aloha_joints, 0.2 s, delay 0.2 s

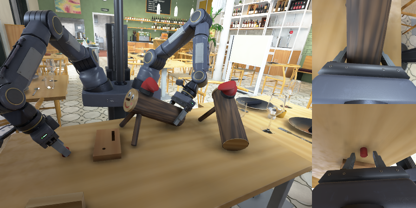R joints 10 58 -17 62 16 76 40, 545 -276 832, -22 44 -87, -90 -44 0, 54. L joints 23 39 9 109 25 35 60, 447 156 848, 9 -63 -77, -99 -13 0, 90. Torso joints 504. Base. Camera 1088 -156 1188, -87 32 -36, 33 94 5
[0.393, 0.682, 0.157, 1.898, 0.443, 0.619, 1.048, 0.82, 0.170, 1.013, -0.289, 1.075, 0.281, 1.331, 0.694, 0.49, 0.504, 0.000, 0.000, 0.000]

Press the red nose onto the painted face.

[0.393, 0.682, 0.157, 1.898, 0.443, 0.621, 1.049, 0.73, 0.166, 1.021, -0.288, 1.094, 0.282, 1.304, 0.694, 0.00, 0.504, 0.000, 0.000, 0.000]
